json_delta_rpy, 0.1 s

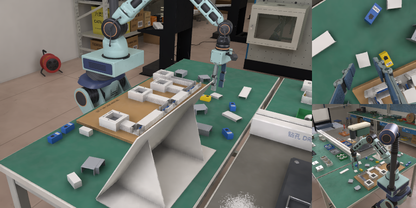R 554 141 66, -1 0 -100, -21 -98 1, 55. Base. Camera 976 -1149 613, -46 77 -45, 85 52 2

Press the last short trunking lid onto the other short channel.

{"arm": {"position": {"x": 0.5, "y": -0.1, "z": -9.5}}}
